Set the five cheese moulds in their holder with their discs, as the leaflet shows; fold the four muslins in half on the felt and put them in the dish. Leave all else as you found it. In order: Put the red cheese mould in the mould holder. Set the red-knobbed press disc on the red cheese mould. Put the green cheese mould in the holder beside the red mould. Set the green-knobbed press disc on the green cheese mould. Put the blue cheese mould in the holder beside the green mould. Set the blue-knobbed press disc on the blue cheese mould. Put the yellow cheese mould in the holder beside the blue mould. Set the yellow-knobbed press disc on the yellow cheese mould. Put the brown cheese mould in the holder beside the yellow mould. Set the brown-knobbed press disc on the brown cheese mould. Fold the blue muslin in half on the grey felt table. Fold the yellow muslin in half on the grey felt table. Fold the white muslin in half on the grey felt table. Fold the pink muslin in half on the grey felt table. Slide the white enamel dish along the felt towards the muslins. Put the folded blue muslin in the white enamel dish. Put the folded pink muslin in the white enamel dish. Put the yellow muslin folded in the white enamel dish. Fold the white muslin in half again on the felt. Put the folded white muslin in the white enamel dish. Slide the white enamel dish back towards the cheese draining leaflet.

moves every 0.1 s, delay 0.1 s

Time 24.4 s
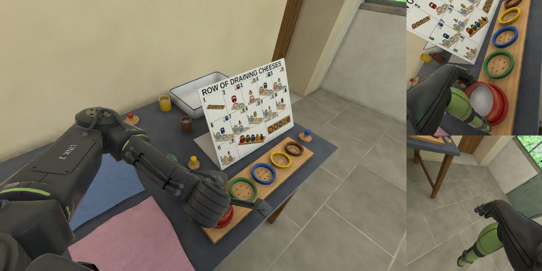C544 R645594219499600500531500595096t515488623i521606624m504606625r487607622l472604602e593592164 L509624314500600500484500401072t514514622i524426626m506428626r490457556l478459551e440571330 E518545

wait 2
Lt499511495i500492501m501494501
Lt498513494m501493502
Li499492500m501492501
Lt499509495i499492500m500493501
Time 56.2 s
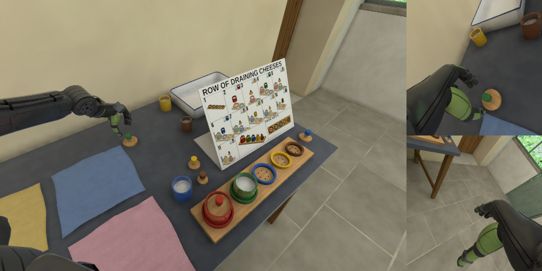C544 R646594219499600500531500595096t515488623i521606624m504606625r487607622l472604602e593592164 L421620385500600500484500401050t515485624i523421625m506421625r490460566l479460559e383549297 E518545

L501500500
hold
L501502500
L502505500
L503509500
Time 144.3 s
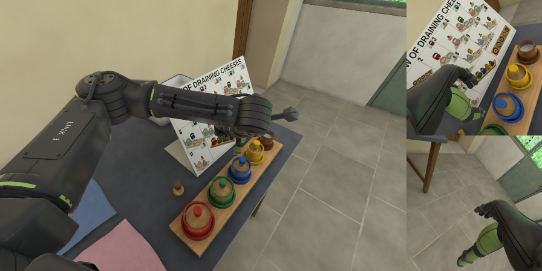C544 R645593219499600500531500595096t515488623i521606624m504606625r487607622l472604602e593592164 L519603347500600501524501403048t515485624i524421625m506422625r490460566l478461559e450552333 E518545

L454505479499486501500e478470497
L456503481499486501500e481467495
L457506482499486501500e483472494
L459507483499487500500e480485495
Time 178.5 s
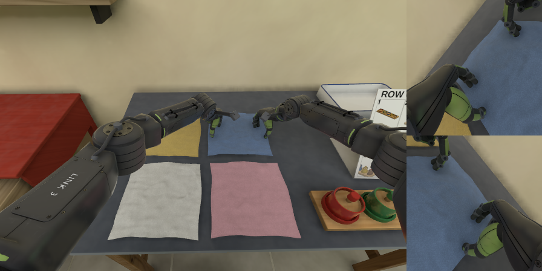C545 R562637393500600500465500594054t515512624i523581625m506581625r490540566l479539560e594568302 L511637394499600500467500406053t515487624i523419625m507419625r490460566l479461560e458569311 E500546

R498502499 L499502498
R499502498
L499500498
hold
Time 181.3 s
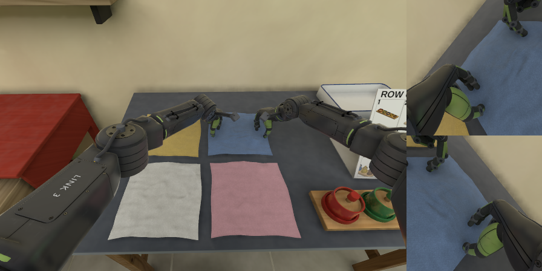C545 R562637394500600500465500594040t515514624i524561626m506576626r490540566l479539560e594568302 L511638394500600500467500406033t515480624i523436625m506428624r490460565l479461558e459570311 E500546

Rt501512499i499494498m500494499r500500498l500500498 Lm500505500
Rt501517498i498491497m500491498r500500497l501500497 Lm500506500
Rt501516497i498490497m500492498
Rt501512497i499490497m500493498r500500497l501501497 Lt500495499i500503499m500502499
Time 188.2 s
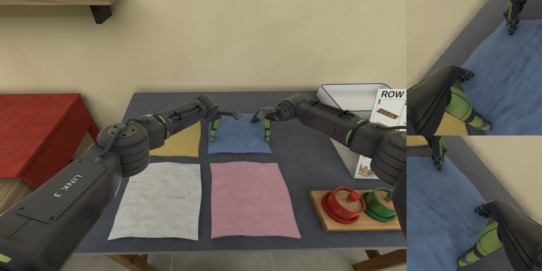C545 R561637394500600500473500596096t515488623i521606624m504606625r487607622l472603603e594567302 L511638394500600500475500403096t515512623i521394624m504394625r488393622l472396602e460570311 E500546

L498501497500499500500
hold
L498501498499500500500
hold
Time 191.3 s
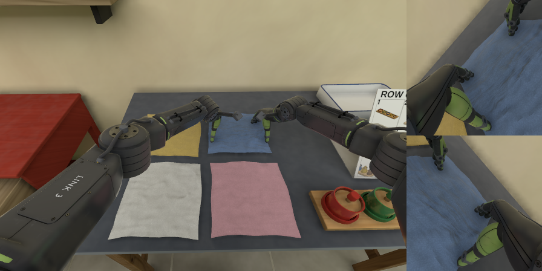C545 R561637394500600501472500596096t515488623i521606624m504606625r487607622l472603603e594568302 L511638395500600501476501403096t515512623i521395624m504394625r488393622l472396602e461570311 E500546

Rt500515501i500486501m500487500r500489500l500490505 Li500512500m500513500l501509504
Rt500514500i500488500m500487500r500489500l500488503 Lt500485501m500514501r500510499l501509504
Rt500514500i500488500m500487500r500488500l500489502 Lt500486500i500510499m500513500r500511500l500507503
Rt500507500m500487500r500489500l500494501 Lt500492500i500513500m500513500r500511500l500510502
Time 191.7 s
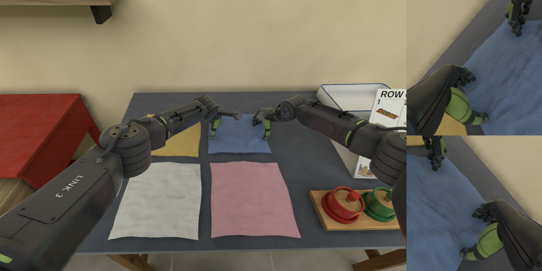C545 R561637394500600500472500596072t515504624i521587625m504593625r487592622l472588609e594568302 L511638395500600501476500403075t515497624i521408625m504404625r488408622l473407608e461570311 E500546

Rt500507500i500495500m500488500r500490500l500496500 Lt500492500i500507500m500512500r500511500l500507501
Rt500506500i500497500m500495500r500495500 Lt500498500i500506500m500511500r500505500
Rm500496500r500497500 Lt500493500i500501500m500500501r500503500l500502500
Rt500501500i500499500m500500501r500498500l500499500 Lt500489500i500503500m500500501
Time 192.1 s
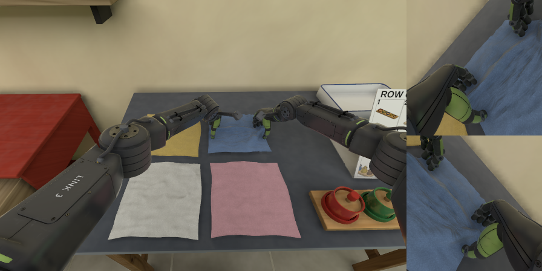C545 R561637394500600500472500596058t515509624i521581625m504582625r487581622l472582609e594568302 L511638395500600500476500403061t515493624i521419625m504415625r488419622l473415609e461570311 E500546

Rt500505500i500497500m500499500r500495500l500497500 Lt501486500i500504500m500501500r500502500l500503500
Rt501510500i500495500m500497500l500496500 Lt501487500i500505500m500502500
Rt501512500i500494500m500496500r500496500 Lt501489499i500505500m500503500r500503500l500503500
Rl500498500 Lt501489499m500504500r500503500l500503500
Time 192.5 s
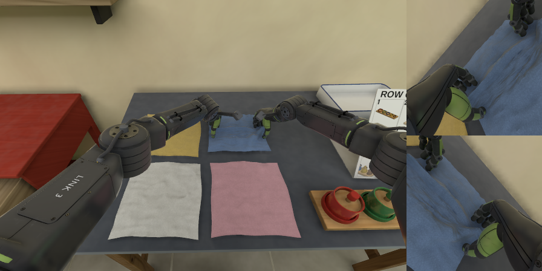C545 R561637394500600500472500596052t515512624i521577625m504582625r487576622l472578609e594568303 L511638395500600500476500403052t515486625i521423625m504414625r488421622l473419609e461570311 E500546

Rt501510499i500496499m500495499r500497500l500497500 Lt501490499i500503500m500505500r500504500l500504500
Rt500507499r500496500l500496500 Lt500495500i500503500m500505500r500504500l500504500
Rt500504500m500496500r500496500l500496500 Lt500498500i500502500l500503500
Rt500503500m500498501r500497500l500497500 Lt500499500m500505500r500503500l500503500
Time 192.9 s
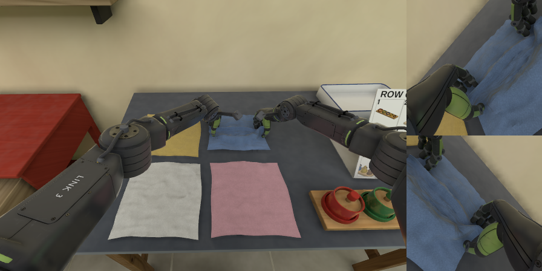C545 R561637394500600500472500596041t515518624i521572625m504577624r487573622l472574609e594568303 L511638395500600500476500403042t515479624i521427625m504417625r488425622l473423609e461570311 E500546

Rt500496500i500507501m500503501r500508500l500508500 Lr500503500
Ll500502500
Rt500495500m500505500 Lt499500500
Li500499500
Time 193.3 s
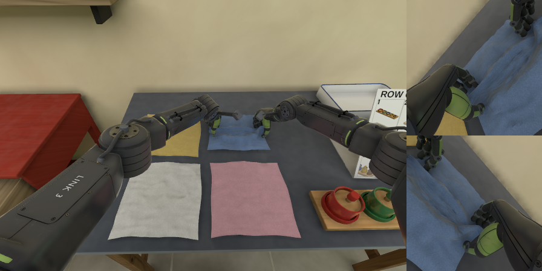C545 R561637394500600500473500596046t515516624i521578625m504577625r487579622l472581610e594568303 L511638395500600500476500403041t515479624i521428625m504418625r488428622l472426609e461570311 E500546

Rt500510500i500490500m500491500r500489500l500491500 Lt500497500i500501500m500504500
Rt500512500i500488500m500489500r500488500l500489500 Lt500493499i500503500m500505500
Ri500488500m500488500r500487500l501490500 L498502497t500491499i500504500
Rt500501500i500495500m500495500r500495500l501494500 Lt500491498i500504499m500505499r500501500l500501500
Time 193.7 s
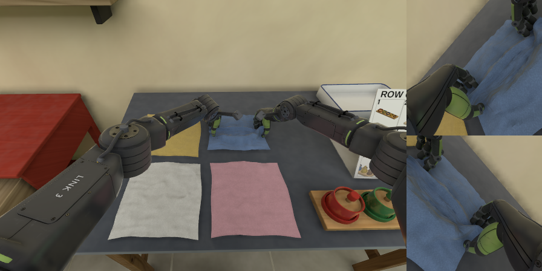C545 R561637394500600500473500596035t515520625i521569626m504570625r487569622l472572610e594568303 L511638395500600500476500403038t515477624i521429625m504420625r488428622l472426609e461570311 E500546

Rt500506499i500497499m500499500r500495500l500494500 Lt500493499i500504499m500506499r500502500l500503500
Rt501512497i500494498m500499499r500496500l500494500 Lr500503500
Li500502500m500505500
Rt501512498 Lt500497500i500502500r500502500l500502500
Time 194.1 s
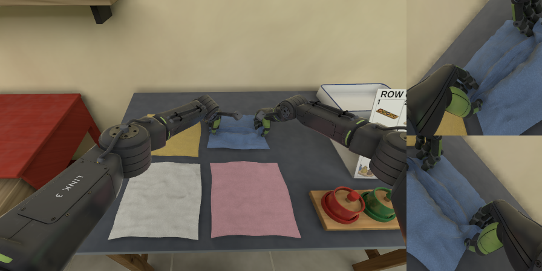C545 R561637394500600500472500596025t515526624i521564624m504567625r487563622l472565610e594568302 L511638395500600501476501403026t515469623i521433624m504423625r488431622l472429609e461570311 E500546

Rm500499500 Li500502500m500505500r500502500
Ri500498500m500498500r500499500l500499500 Lt500497500i500502500m500505500l500502500
Rt500503500r500498500 Li500502500m500505500r500502500l500502500
Ri500498500m500497500l500498500 Lt500498500i500503500m500506500r500502500l500502500
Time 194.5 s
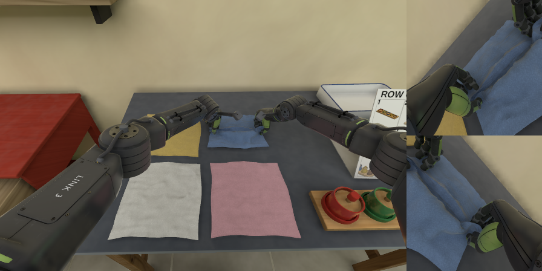C545 R561637394500600500472500596015t516533623i521561624m504565624r487562622l472563610e594568302 L511638395500600501476501403022t515466623i521435624m504424625r488433622l472431609e461570311 E500546

Rt500504499i500498500r500498500l500498500 Ll500502500
Ri500498500m500498500r500498500l500497500 Lt500498499m500506499r500502500l500502500
Rt500504499i500498500m500498500r500498500 Lt500498499i500502499m500506499r500502500l500502500
Ri500498500m500498500
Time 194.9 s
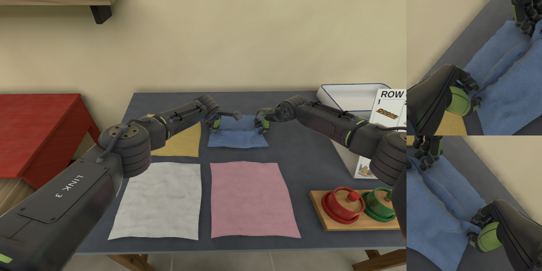C545 R561638394500600500472500596010t516536622i521558624m504563624r487559622l472561610e594568302 L511638395500600501476501403017t516464622i521437624m504427625r488435622l472433610e461570311 E500546

Rt500502500m500498500r500498500l500499500 Lt500499500i500502500
Ri500498500m500498500l500499500
hold
Rt500501500m500497500r500499500l500498500 Lt500499500i500501500m500504500r500501500l501501500
Rt500502500i500499500r500498500 Lt500498500r500502500l501502500
Rt500504499i500497499m500496499 Lt500496499i500503499m500505499
Rt501510497i499494498m500494499l500499500 Lt501490497i500506498m500507499
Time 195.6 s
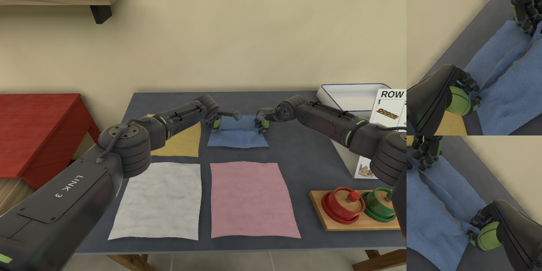C545 R561637394500600500472500596005t516539622i521556624m504562625r487556622l472558610e594568302 L511638395500600501476501403014t516463622i521439624m504428625r488437622l473435610e461570311 E500546

Rt501511496i499493497m500494498r500499499l500499500 Lt501490496i500507498m500507499l500501500
Ri499494498r500499500 Lm500506499r500501500
Rt501510496i500493498m500495499r500498500l500498500 Lt501493497i499506498m500505499r500502500l500502500
Ri500492498 Lt500493498i499507498
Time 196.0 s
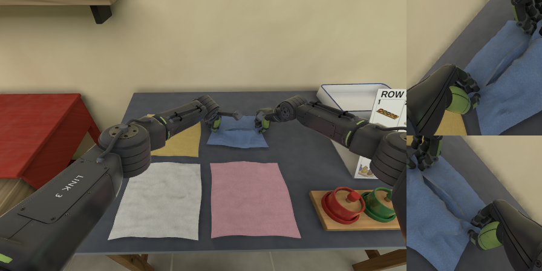C545 R561638394500600500472500596000t516541621i520555624m504558624r487555622l472557610e594568302 L511638394500600501476501403005t516457620i521441624m504433624r488439622l473437609e461570311 E500546

Rt501511496 Lm501504499
Ri500491497m500496499r500498500l501499500
Rt501512496l501498500 Lt501493497i500508498m501505499r500501500l500501500
R499498499i499490497m501495499 L497500497m500505499
R499496499m501495498r500499500 L498497497l500501500
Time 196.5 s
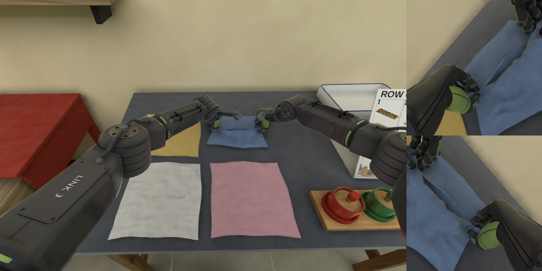C545 R561637394500600500472500596000t516541622i521555625m504557625r487552622l473554610e594568302 L511638395500600501476501403003t516456621i521441624m504434624r488440622l473439609e461570311 E500546

R499492499t501513495r500498500l500499500 L498493497t500492497i499508497r500501500l500501500
R499486499t501514495i500489496m500495498l500499500 L497488497i499509497m500504499r500502500l500501500
R499483498 L498484498t501492497l500501500
R499482498l500499500 L498483498l500501500
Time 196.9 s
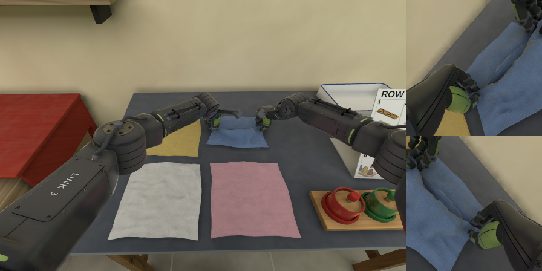C545 R561634394500600500472500596000t516541622i521555626m504555625r487550622l473553610e595566302 L511635394500600500476500403000t516455620i521442625m504439624r488442622l473440609e458569311 E500546

R499483499t501514494m500495498r500499500l500499500e501490501 L499483498t501492497l500501500
R499483499t501515494i498488495 L499484498
R499483499 L499483498r500501500l500501500
R499483499 L498483498t501491497i500510497m500502500
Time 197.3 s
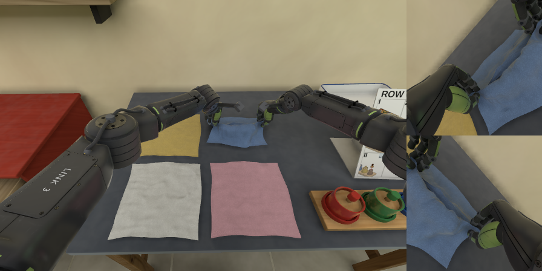C545 R561627394500600500472500596000t516541623i521555626m504555625r487549622l473552610e596562302 L511628394500600500476500403000t516455621i521442625m504439624r488443622l472441609e456565313 E500546

R499484499l500499500 L498484498e499489502
R499484498 L498484498
R499483498 L499484498t501490496i499511496m500503499r500501500l500501500
R500484499 L499484498
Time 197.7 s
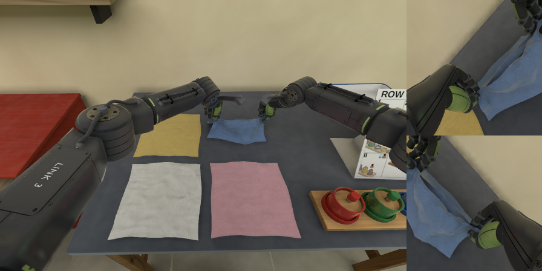C545 R561621394500600500472500596000t515541623i520555626m504555625r487549622l472551610e598559301 L511622394500600500476500403000t516455621i521442625m504439624r488444622l472442609e454561314 E500546

R499484499 L499484498l500501500
R499484499 L499483499l500501500
R499484499 L498485499
R499488498 L498488498r500501500
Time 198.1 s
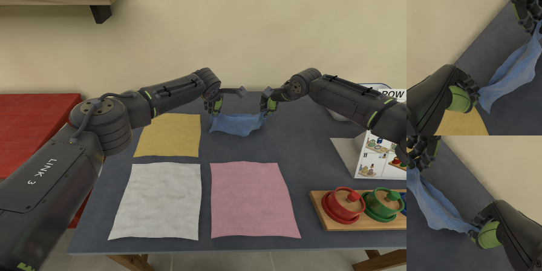C545 R561614394500600500472500596000t515541623i520555626m504555625r487549622l472551610e598556301 L511615394500600500476500403000t516455621i521442625m504440624r488445622l472443609e453557314 E500546

R499491498 L499491498
R499495499 L499495498
Lm500503499
hold
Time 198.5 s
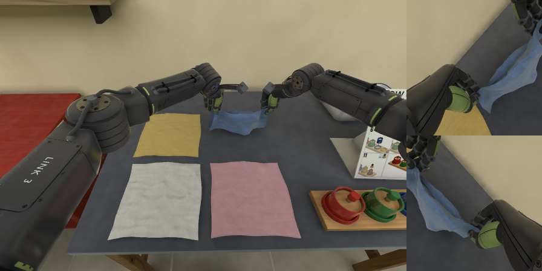C545 R561611394500600500472500596000t515541623i520555626m504555625r487549622l472551610e599555301 L511613394500600500476500403000t516455621i521442625m504440624r488445622l472443609e452556314 E500546

hold
hold
hold
Li499512496
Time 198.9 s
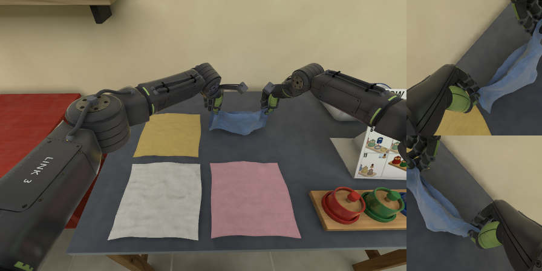C545 R561612394500600500472500596000t515541623i520555626m504555625r487549622l472551610e599555301 L511613394500600500476500403000t516455621i521442625m504440624r488445622l472443609e452556314 E500546

R498499498 L498499499
hold
L499499498t501489496l500501500
hold
hold
